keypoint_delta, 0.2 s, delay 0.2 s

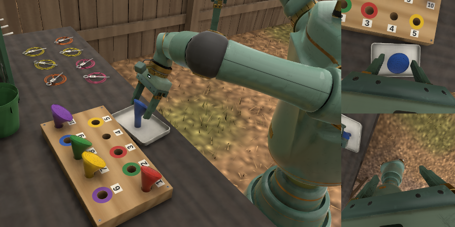R 179 360 991, 0 100 0, 17 0 99, 110. L -38 574 772, -35 91 -23, -55 0 84, 72. Camera 1466, 6 60 79, 100 -9 0

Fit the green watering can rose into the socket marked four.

R500500500 L504488502
